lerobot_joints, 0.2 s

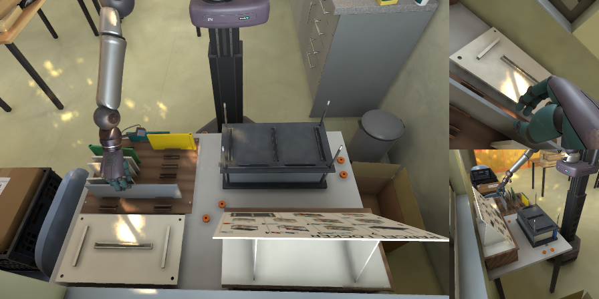R joints 55 92 41 55 -32 15 -35, 638 -325 131, 0 0 -100, 100 0 0, 13, tips 15 33 125, 24 61 126, 6 60 126, -10 40 66, -21 39 59. Torso joints 928. Base. Camera 1056 71 917, -57 -6 -82, -3 100 -6
{"j1.pos": 55.4, "j2.pos": 92.4, "j3.pos": 41.1, "j4.pos": 54.8, "j5.pos": -31.9, "j6.pos": 15.1, "j7.pos": -34.8, "grip.pos": 14, "thumb_x.pos": 15.2, "thumb_y.pos": 32.7, "thumb_z.pos": 124.8, "index_x.pos": 23.9, "index_y.pos": 60.9, "index_z.pos": 125.5, "middle_x.pos": 5.9, "middle_y.pos": 60.4, "middle_z.pos": 125.6, "ring_x.pos": -10.0, "ring_y.pos": 40.2, "ring_z.pos": 66.2, "little_x.pos": -20.9, "little_y.pos": 38.7, "little_z.pos": 59.3, "t1.pos": 928.3, "forward.pos": 0.0, "left.pos": 0.0, "turn_left.pos": 0.0}

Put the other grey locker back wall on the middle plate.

{"j1.pos": 55.4, "j2.pos": 92.8, "j3.pos": 41.2, "j4.pos": 54.5, "j5.pos": -31.9, "j6.pos": 15.1, "j7.pos": -35.0, "grip.pos": 13, "thumb_x.pos": 15.3, "thumb_y.pos": 32.6, "thumb_z.pos": 124.8, "index_x.pos": 23.5, "index_y.pos": 60.6, "index_z.pos": 125.6, "middle_x.pos": 5.9, "middle_y.pos": 60.6, "middle_z.pos": 125.6, "ring_x.pos": -10.0, "ring_y.pos": 40.2, "ring_z.pos": 66.8, "little_x.pos": -20.6, "little_y.pos": 38.7, "little_z.pos": 59.3, "t1.pos": 928.3, "forward.pos": 0.3, "left.pos": -0.2, "turn_left.pos": 0.0}
